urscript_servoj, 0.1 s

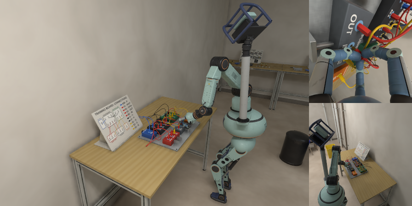R joints -65 41 120 -96 53 161, 339 363 900, 77 -8 -63, 63 -11 77, 6, tips 0 -8 128, 12 4 133, -12 5 133. Torso joints 290. Base. Camera -214 1653 1661, 49 -78 -39, -85 -53 0
servoj([-1.1413, 0.7145, 2.1010, -1.6839, 0.9298, 2.8105])
rq_move(245)
set_thumb([0.000, -0.008, 0.128])
set_index([0.012, 0.004, 0.133])
set_middle([-0.012, 0.005, 0.133])
set_torso([0.290])
set_base([0.000, 0.000, 0.0000])

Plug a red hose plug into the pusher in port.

servoj([-1.1397, 0.7255, 2.0972, -1.6915, 0.9304, 2.8195])
rq_move(255)
set_thumb([0.000, -0.008, 0.130])
set_index([0.004, 0.002, 0.128])
set_middle([-0.004, 0.002, 0.128])
